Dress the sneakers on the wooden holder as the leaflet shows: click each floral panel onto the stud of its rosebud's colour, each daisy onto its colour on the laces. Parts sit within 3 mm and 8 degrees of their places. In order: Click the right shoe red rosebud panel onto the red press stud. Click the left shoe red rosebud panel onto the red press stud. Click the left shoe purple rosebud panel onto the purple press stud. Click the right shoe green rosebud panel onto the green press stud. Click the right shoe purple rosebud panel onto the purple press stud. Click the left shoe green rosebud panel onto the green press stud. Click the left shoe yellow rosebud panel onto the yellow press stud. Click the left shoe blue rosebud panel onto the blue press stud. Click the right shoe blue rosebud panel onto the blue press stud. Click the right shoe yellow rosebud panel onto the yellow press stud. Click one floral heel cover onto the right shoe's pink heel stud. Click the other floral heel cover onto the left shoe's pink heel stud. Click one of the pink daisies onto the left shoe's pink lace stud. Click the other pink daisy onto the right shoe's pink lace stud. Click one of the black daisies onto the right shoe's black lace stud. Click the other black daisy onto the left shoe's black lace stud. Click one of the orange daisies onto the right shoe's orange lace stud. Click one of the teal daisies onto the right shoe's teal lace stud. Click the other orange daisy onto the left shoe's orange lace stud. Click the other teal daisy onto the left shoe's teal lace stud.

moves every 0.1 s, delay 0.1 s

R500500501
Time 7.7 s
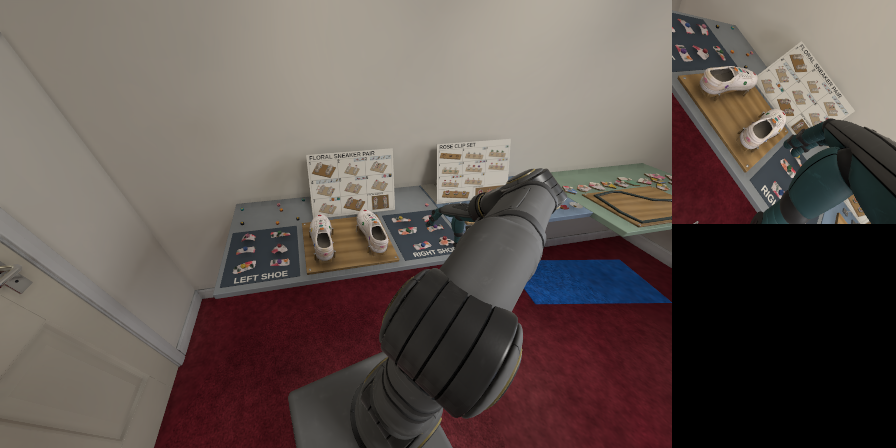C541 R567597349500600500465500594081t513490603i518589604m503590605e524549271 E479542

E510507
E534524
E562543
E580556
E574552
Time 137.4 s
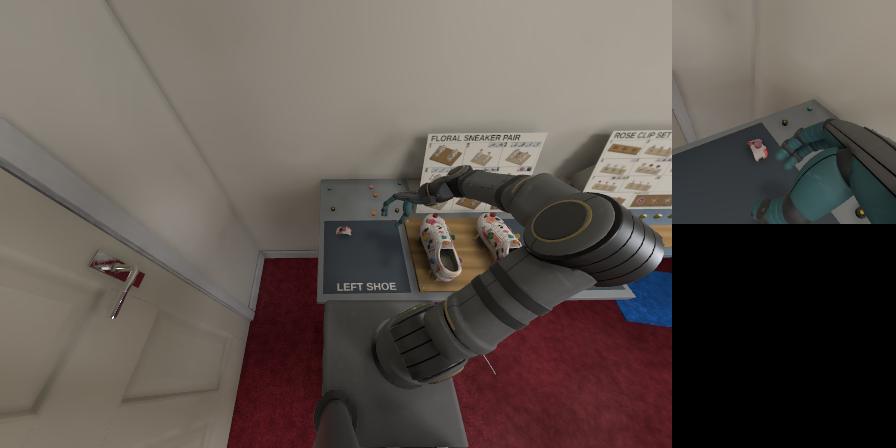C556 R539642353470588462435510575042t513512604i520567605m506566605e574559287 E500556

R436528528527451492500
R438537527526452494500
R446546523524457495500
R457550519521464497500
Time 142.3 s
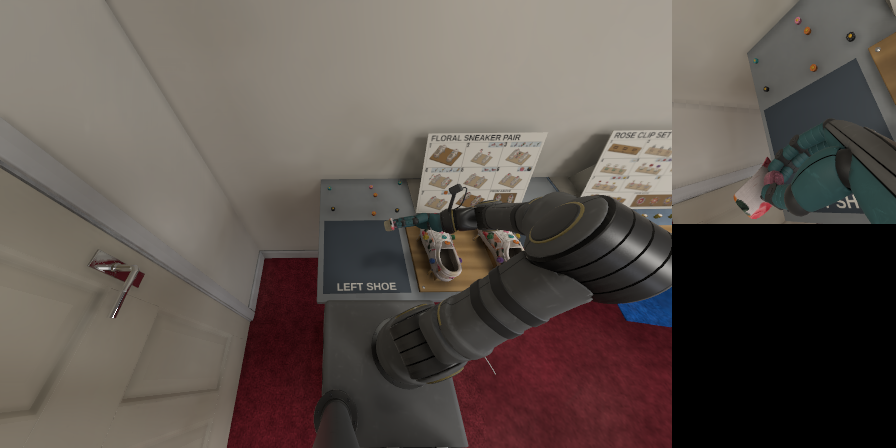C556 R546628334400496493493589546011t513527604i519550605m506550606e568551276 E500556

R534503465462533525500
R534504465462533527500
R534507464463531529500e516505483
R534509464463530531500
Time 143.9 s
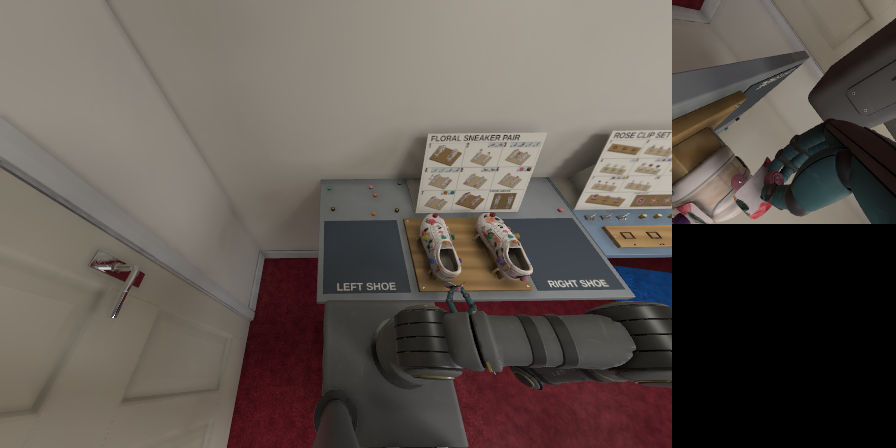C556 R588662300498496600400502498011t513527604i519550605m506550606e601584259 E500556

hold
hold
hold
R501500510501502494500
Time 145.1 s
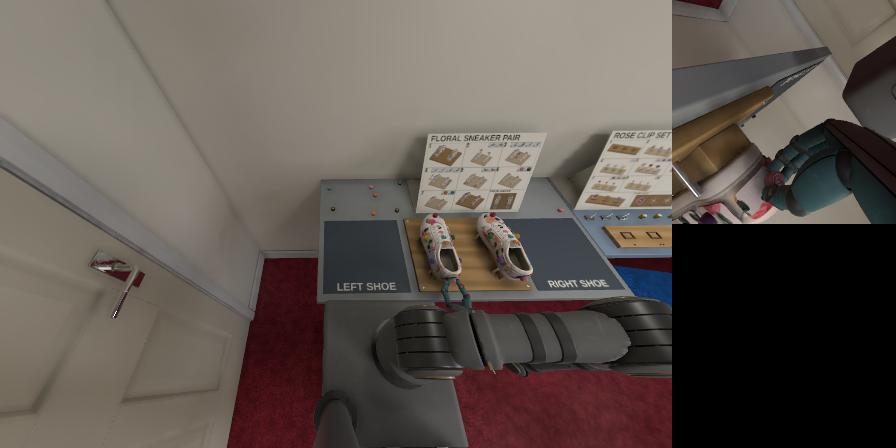C556 R588663307503495600401511503011t512527605i519550605m505550605e600583262 E500556

R501500511
R501499512
R501499513i500495499m500494498
Rt502514495m500494498
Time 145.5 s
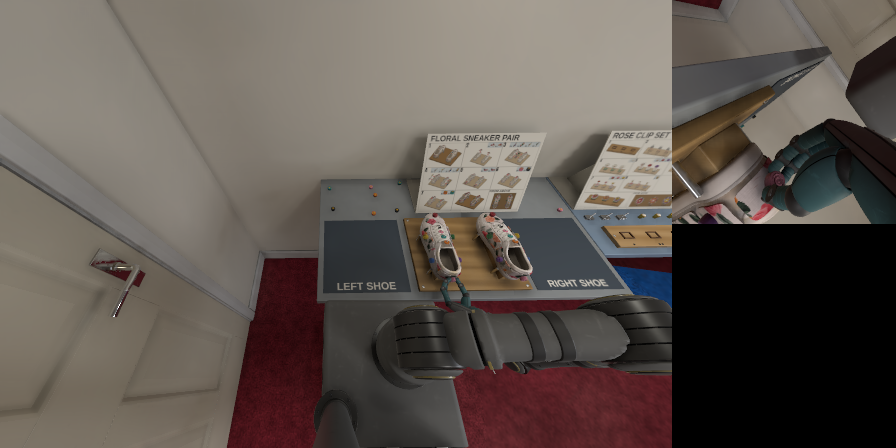C556 R588663309502495600401511503010t512526605i519549605m505549604e600583263 E500556

R501499512
R501500508
R501500503
R501500499
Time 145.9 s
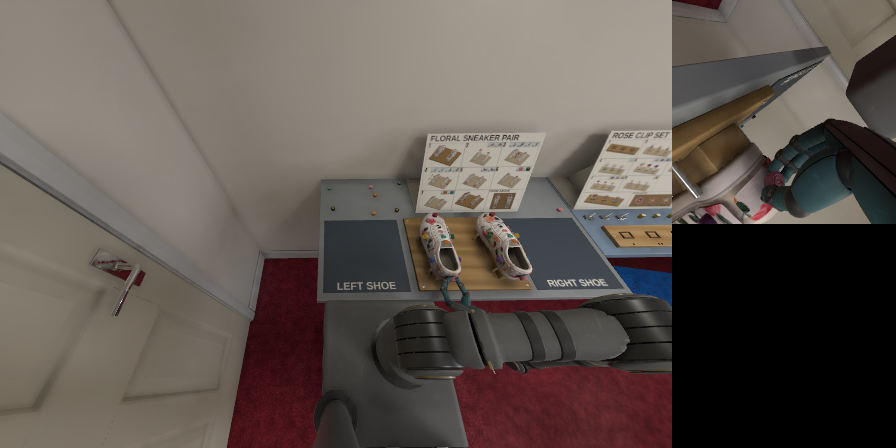C556 R588663309502495600401511503011t512526604i520549605m506549604e600582263 E500556

R501500496
R501500496i499494498
hold
hold
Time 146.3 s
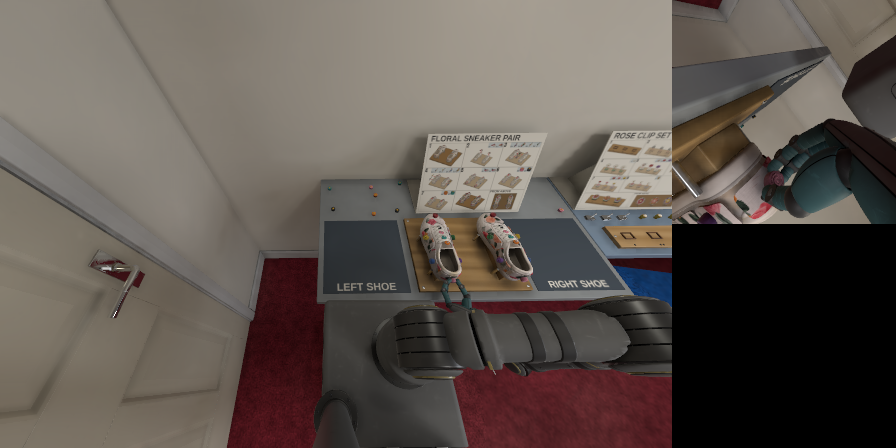C556 R588663307503495600401511503011t512527604i520550605m506550605e600582262 E500556

R501501496t501510497i499495498m499494497
R501500494500500499500t500503499i500498499m500498499
R500495490499498498500t500499500i500501500m500501500
R500488488499495497500t500498500i500501500
R497477495498489495500t500498500i500502500m500502500
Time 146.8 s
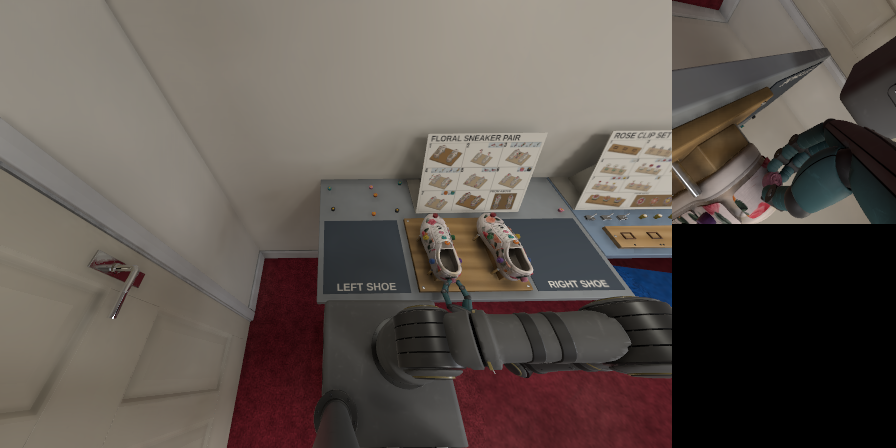C556 R588663305501495600401512502012t512526604i521551605m505551605e599581261 E500556

R493469509497483492500t500497500i500503500m500504500
R487462532496474487500t500492500i500510500m500509500e470457527
R482460551495465482500t500487500i499514500m500513500e463457536
R479464565494457477500i499513500m500512500
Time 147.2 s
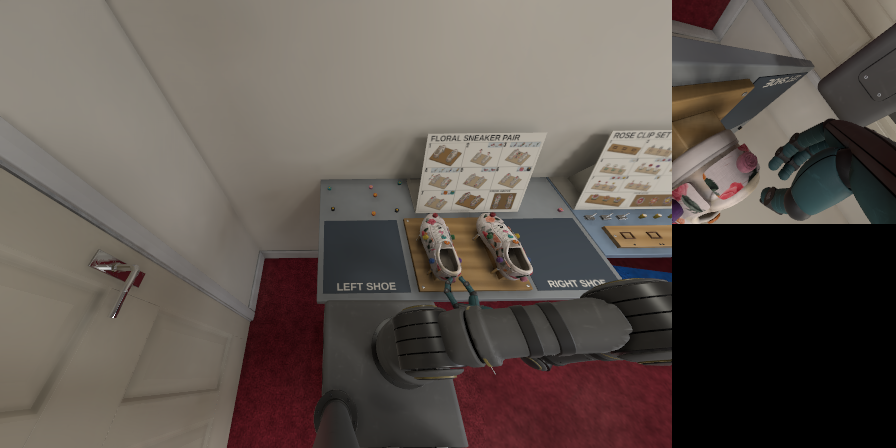C556 R586654307485499599403520485019t512523604i521554605m505555605e594572266 E500556

R477471571495453474500
R477478572497452472500i500503500
R476483571500452471500
R476487569502452470500
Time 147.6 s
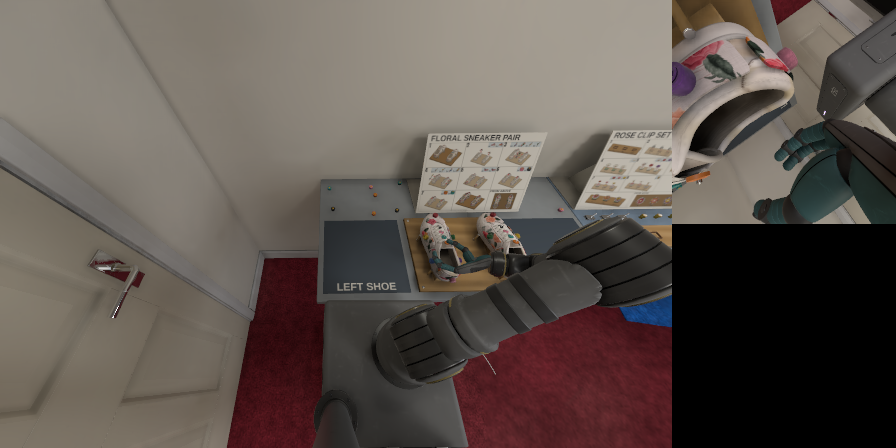C556 R577644329439516578433542439042t512512604i520567605m506567605e581562281 E500556

R475490568504452470500
R475493567506452470500
R475496566507452470500
R475498565510452471500
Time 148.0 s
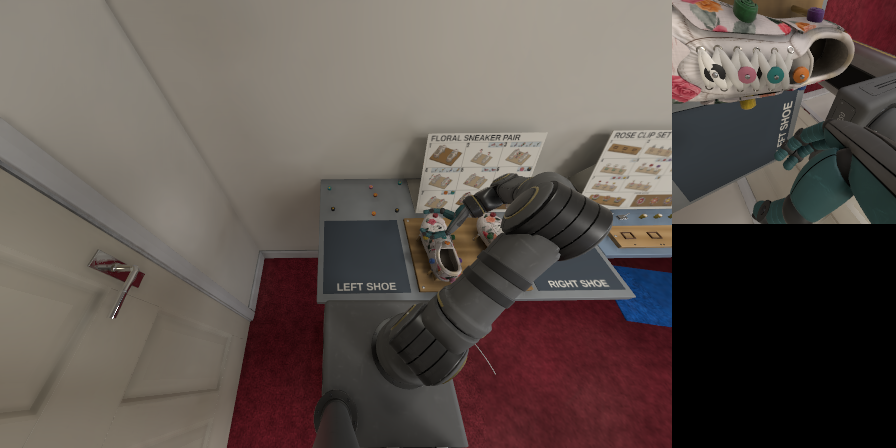C556 R567641353415544529502559419043t512512604i520567605m506567605e571566301 E500556

R474500564512453472500
R473502563514453473500
R472504562516453473500
R471507562517452474500
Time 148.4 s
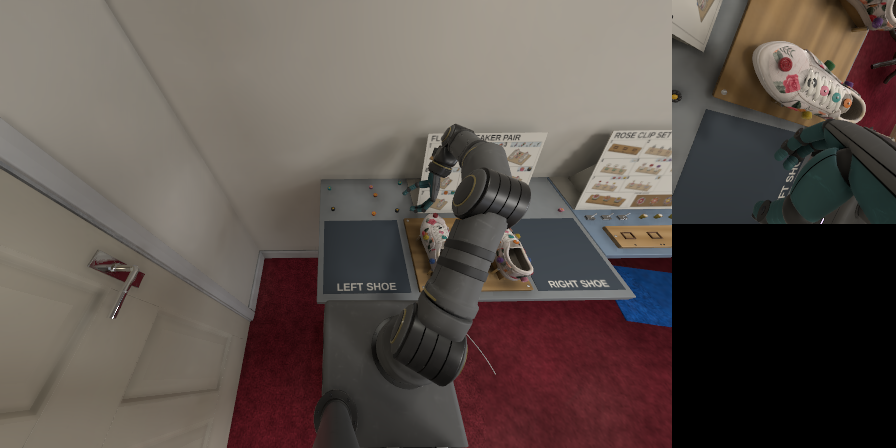C556 R559641373428569492561557446043t512511604i520567605m506567605e559576316 E500556

R471510562519452475500
R471516563520452476500
R471521563522452477500
R471531563523452478500
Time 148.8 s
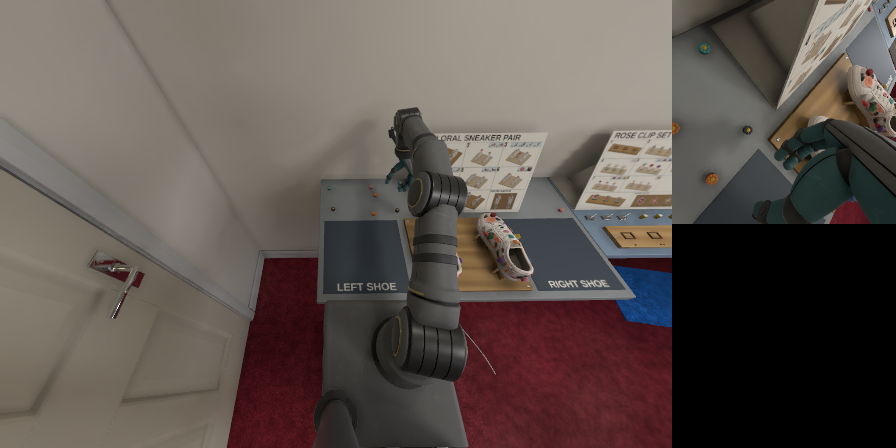C556 R550645394461589478591540501043t512511604i520567605m505567605e544586324 E500556

R472540561523454480500
R476549552521459483500
R482553541518466487500
R490550526514475491500e495514503
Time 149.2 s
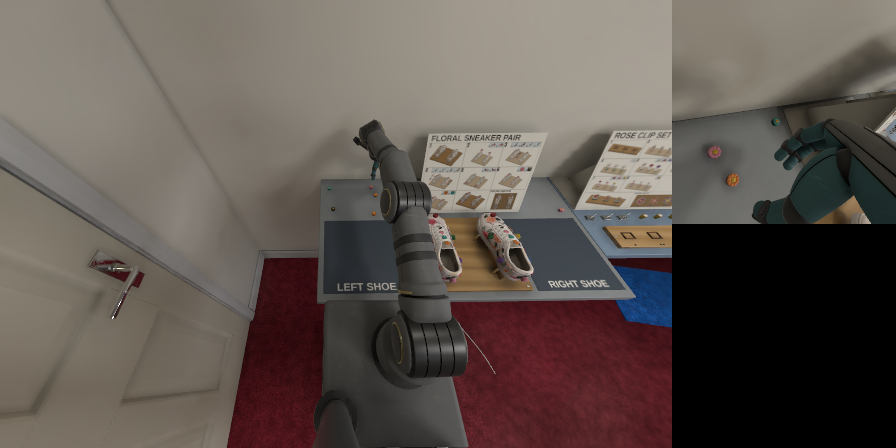C556 R541659414492599489583513555043t512511604i520567605m505567605e535594326 E500556

R495542515510482494500
R500527506506490497500
R502515502
R503505500
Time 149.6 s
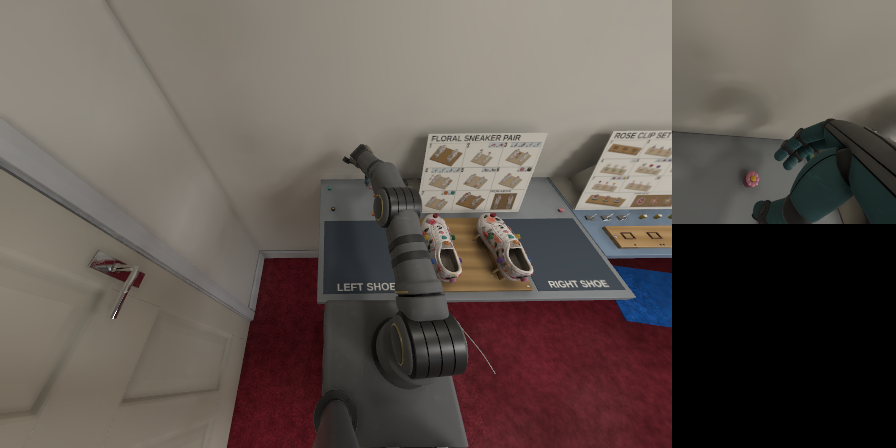C556 R539671420500600499570501571043t512511604i520567605m505567605e534597327 E500556

hold
hold
hold
hold
R502500500
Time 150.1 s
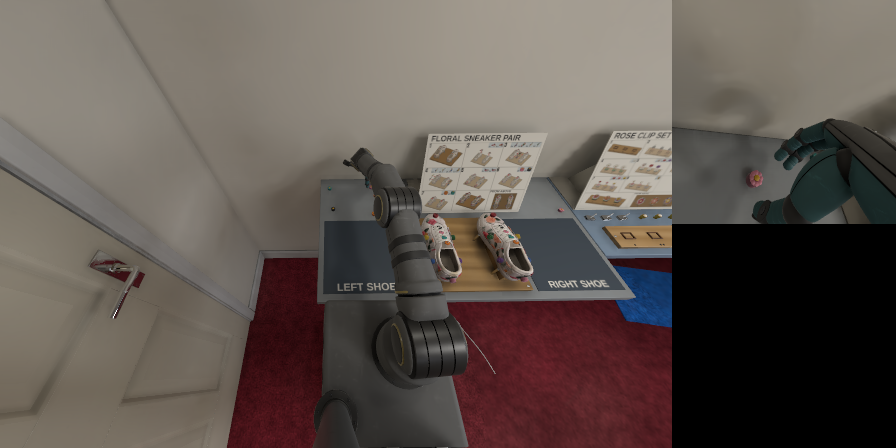C556 R539672420500600500570500571043t512511604i520567605m505567605e534597327 E500556

R503500499
hold
hold
R501499500
hold
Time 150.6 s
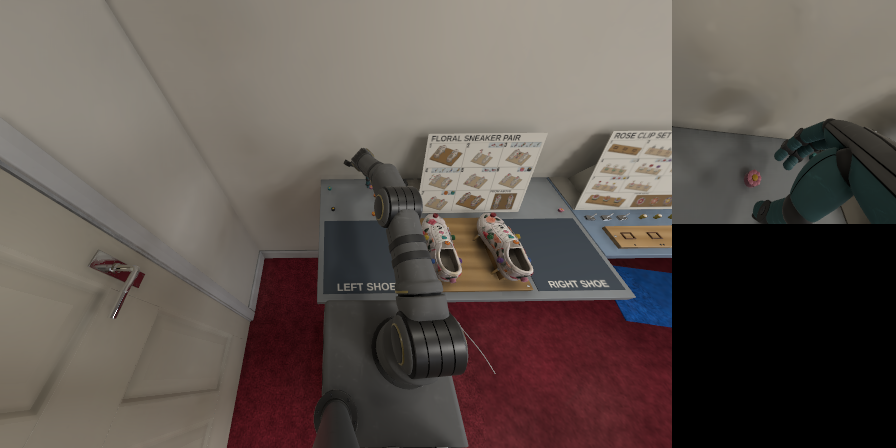C556 R540672420500600500570500571043t512511604i520567605m505567605e535597327 E500556

hold
R501505503500493500500t501505501i500495500m500495500
R501511506500486500500
R502518508500482500500t500505500i500495500m500495500
R501520507500483500500t500505500i500495500m500495500
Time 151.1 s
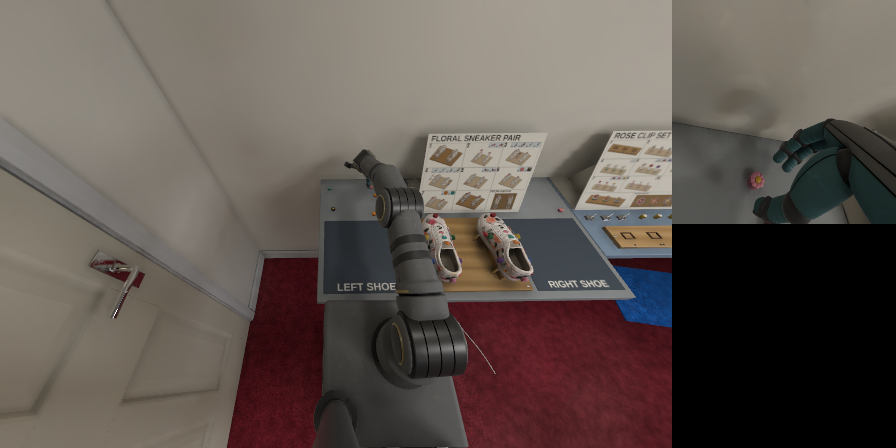C556 R540675421500600499561500579034t513516605i520562605m505562605e536598327 E500556

R501518505501489500500t500505500i500495500m500495500
R501514502i500495500m500495500
R501508501t500505500i500495500m500494500
R500504500t500505500i500495500m500494500
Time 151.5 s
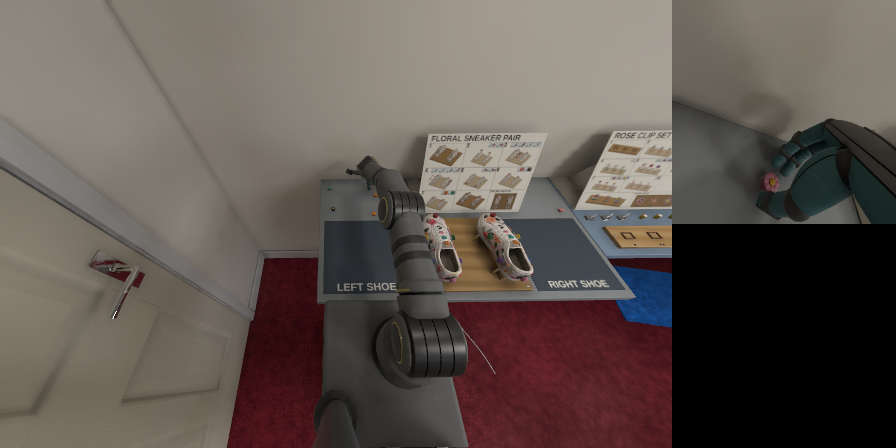C556 R540681422500600500553500585024t513521605i520557605m505557606e538602327 E500556

Rt500505500i500495500m500494500
Rt500505500i500494500m500494500
Rt500505500i500494500m500494500
Rt500506500i500494500m500494500
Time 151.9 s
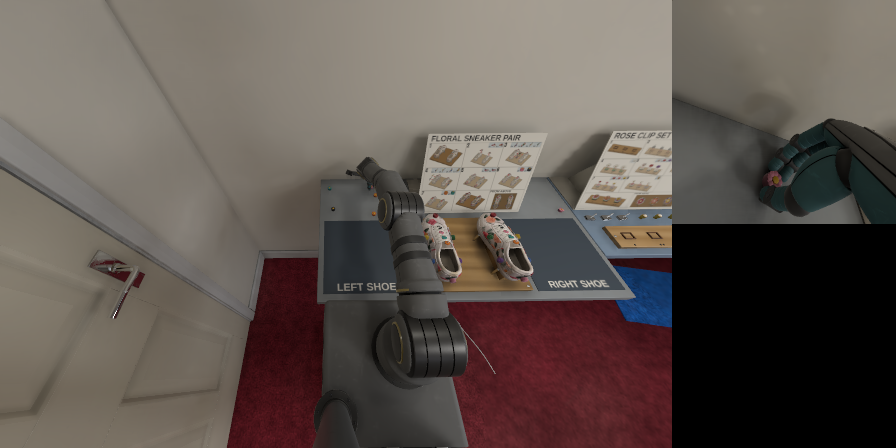C556 R540681423500600500553500585013t513525605i520551606m505550606e537602328 E500556

Rt500502499i500498499m500498499
Rt500507498i499498499m500497498
Rt501511496i499496498m499496497
Rt501514496i499495498m499495497
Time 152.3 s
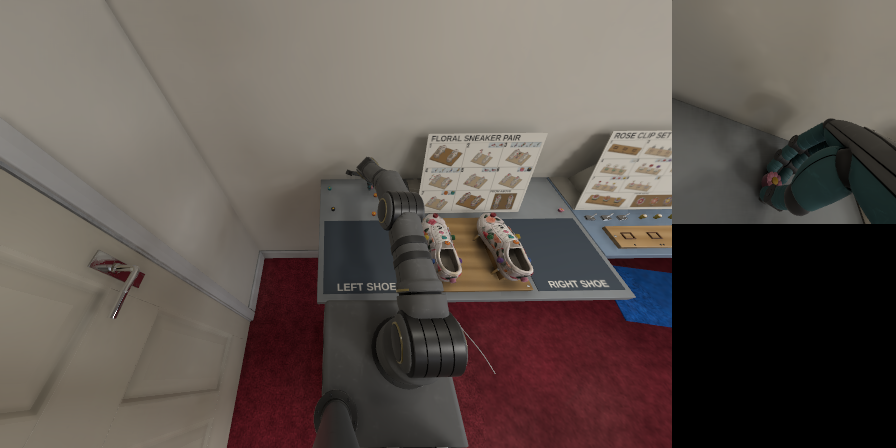C556 R540681422500600500553500585011t513526605i520549605m506549606e537602328 E500556

hold
Ri499494498m500494497
Rm500494498
hold
